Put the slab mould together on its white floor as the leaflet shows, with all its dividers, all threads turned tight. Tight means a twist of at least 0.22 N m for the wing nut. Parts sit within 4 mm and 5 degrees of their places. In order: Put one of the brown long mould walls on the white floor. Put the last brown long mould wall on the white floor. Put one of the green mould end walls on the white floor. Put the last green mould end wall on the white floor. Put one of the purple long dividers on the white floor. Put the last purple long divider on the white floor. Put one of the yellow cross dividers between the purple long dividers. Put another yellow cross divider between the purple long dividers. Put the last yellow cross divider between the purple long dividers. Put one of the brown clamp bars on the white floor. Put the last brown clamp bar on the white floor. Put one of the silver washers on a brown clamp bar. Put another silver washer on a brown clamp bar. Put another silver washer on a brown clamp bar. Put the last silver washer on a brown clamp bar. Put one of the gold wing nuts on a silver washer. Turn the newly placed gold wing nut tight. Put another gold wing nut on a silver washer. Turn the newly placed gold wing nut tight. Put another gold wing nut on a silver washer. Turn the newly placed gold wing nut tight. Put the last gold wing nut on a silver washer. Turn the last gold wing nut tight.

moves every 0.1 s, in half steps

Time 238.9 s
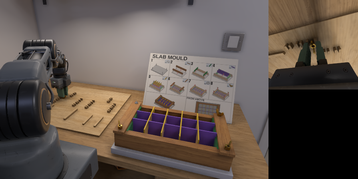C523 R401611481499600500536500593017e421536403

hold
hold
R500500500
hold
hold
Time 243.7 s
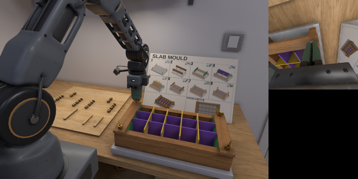C523 R503588425499600500535500594003e467486369

R500502500500586500500
R500502500500606500500
R500502500500602500500
R500498500500566500500
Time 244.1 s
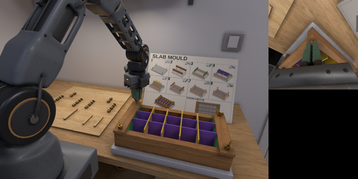C523 R503588425500600501585500552003e467486369

R500496500500526500500
hold
hold
R500496500500500500539
hold
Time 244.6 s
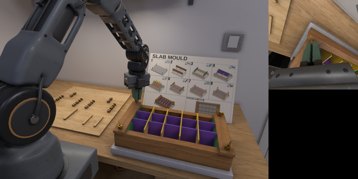C523 R503588425500600501591500542003e467486369

hold
hold
hold
hold
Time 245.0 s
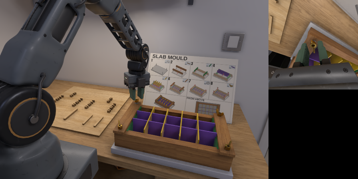C523 R503587425500600501591500542030e467486369

hold
hold
R500502506
R497504530500494500500
